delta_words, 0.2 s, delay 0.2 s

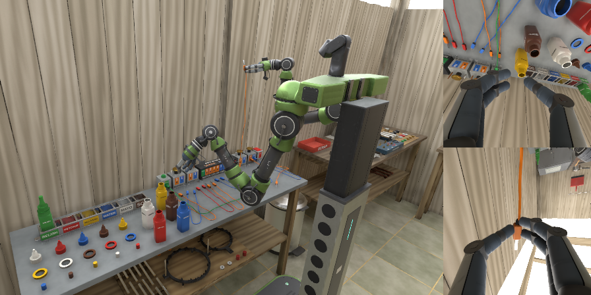R 153 186 1667, -93 18 -31, 31 0 -95, 6, tips 0 -12 143, 12 11 146, -12 12 146. L -156 630 1240, -37 90 25, -61 -3 -79, 22, tips 0 20 145, 12 -19 147, -12 -19 147. Base. Camera 902, 2 38 93, 100 -5 0

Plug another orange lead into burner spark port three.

R right 47 up 2 near 67 ccw 11 close 6t500522488i500480490m500480490 L right 0 open 1t500500500i500500500m500500500 B500500500
